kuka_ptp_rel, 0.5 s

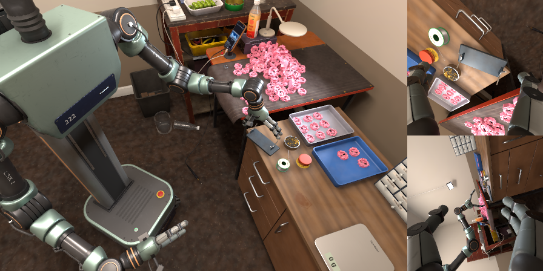R joints -5 12 85 104 -63 93, 489 -111 808, 47 88 -6, -23 6 -97, 100, tips 0 -59 146, 12 58 146, -12 58 147. L joints 19 25 85 19 -88 -12, 574 421 788, 28 10 -95, -95 17 -27, 126, tips 0 86 138, 12 -85 140, -12 -85 140. Torso joints 673. Camera 671 -288 1605, -30 54 -79, 88 47 -1

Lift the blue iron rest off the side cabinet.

R: PTP_REL {A1 -0.07, A2 -0.01, A3 0.12, A4 -0.04, A5 0.03, A6 0.03}
R: GRIP(100.4)
L: PTP_REL {A1 7.59, A2 -4.60, A3 -17.87, A4 -9.02, A5 2.22, A6 -17.60}
